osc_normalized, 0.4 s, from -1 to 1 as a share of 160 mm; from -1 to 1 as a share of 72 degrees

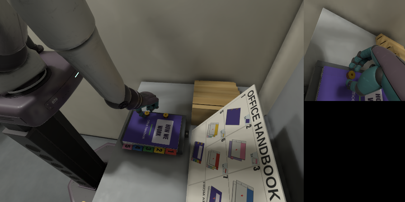R 348 134 65, -1 0 -100, 34 94 0, 26, tips 15 26 124, 24 67 126, 6 67 125, -10 40 65, -21 39 57. Base. Camera 535 -267 586, -25 64 -72, 97 22 -13

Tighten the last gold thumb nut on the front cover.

[0.002, -0.007, -0.001, -0.002, -0.002, 0.255, 0.47, 0.000, 0.000, 0.000, 0.000, 0.000, 0.000, 0.000, 0.000, 0.000, 0.000, 0.000, 0.000, -0.002, 0.000, 0.014, 0.000, 0.000, 0.000]
